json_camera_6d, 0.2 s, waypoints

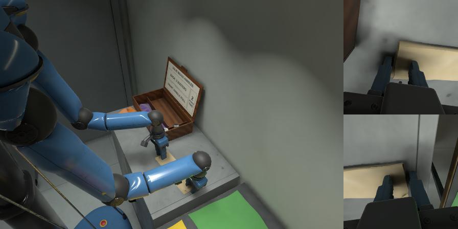R 89 322 954, -9 67 74, 58 64 -51, 32. L -52 204 1090, 10 84 54, 58 39 -72, 32. Base. Camera 880, 0 -76 -65
{"right": {"position": [0.089, 0.322, 0.954], "rotation": [0.809, -0.383, 0.447, 0.581, 0.636, -0.507], "gripper": 0.032}, "left": {"position": [-0.052, 0.204, 1.090], "rotation": [0.811, -0.383, 0.442, 0.577, 0.394, -0.716], "gripper": 0.032}, "base": [0.000, 0.000, 0.000]}

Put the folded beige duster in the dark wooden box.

{"right": {"position": [0.088, 0.324, 0.955], "rotation": [0.809, -0.383, 0.447, 0.581, 0.638, -0.506], "gripper": 0.032}, "left": {"position": [-0.052, 0.205, 1.091], "rotation": [0.811, -0.383, 0.443, 0.577, 0.394, -0.716], "gripper": 0.032}, "base": [0.000, 0.000, 0.000]}
